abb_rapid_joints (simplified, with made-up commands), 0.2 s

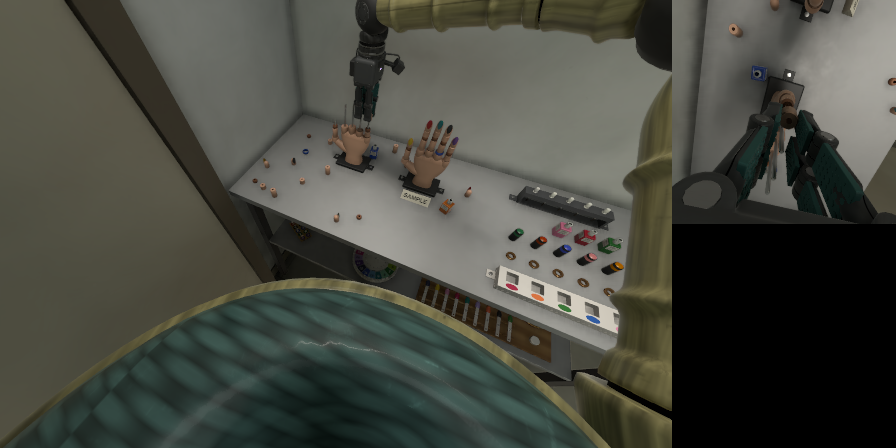R joints 117 0 65 76 -56 -76 -22, 764 226 963, -1 0 -100, -100 5 1, 17. Torso joints 530. Camera 115 29 1367, 51 23 -83, 41 -91 0
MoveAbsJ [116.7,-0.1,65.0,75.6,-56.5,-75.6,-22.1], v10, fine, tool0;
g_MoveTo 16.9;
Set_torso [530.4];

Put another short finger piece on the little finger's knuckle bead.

MoveAbsJ [116.6,-0.1,64.9,75.7,-56.6,-75.3,-22.1], v20, fine, tool0;
g_MoveTo 0.2;
